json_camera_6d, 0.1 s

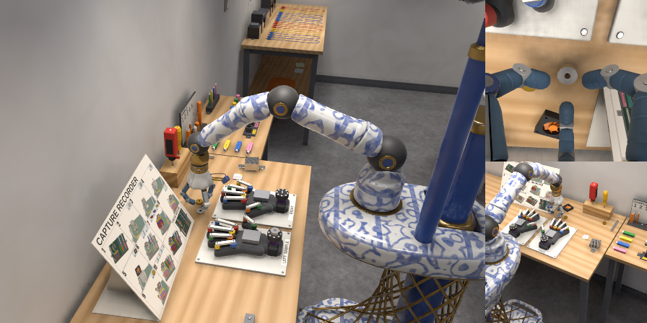R -148 152 1569, -2 84 54, -59 43 -69, 39, tips 0 -28 133, 23 14 133, -23 14 133. Base. Camera 1013, 3 -84 -54
{"arm": {"position": [-0.148, 0.152, 1.569], "rotation": [0.810, 0.327, -0.487, -0.586, 0.425, -0.690], "gripper": 0.039, "thumb": [0.000, -0.028, 0.133], "index": [0.023, 0.014, 0.133], "middle": [-0.023, 0.014, 0.133]}, "base": [0.000, 0.000, 0.000]}

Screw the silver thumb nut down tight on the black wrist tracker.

{"arm": {"position": [-0.151, 0.156, 1.571], "rotation": [0.810, 0.333, -0.483, -0.586, 0.422, -0.692], "gripper": 0.039, "thumb": [0.000, -0.028, 0.133], "index": [0.024, 0.014, 0.133], "middle": [-0.023, 0.014, 0.133]}, "base": [0.000, 0.000, 0.000]}
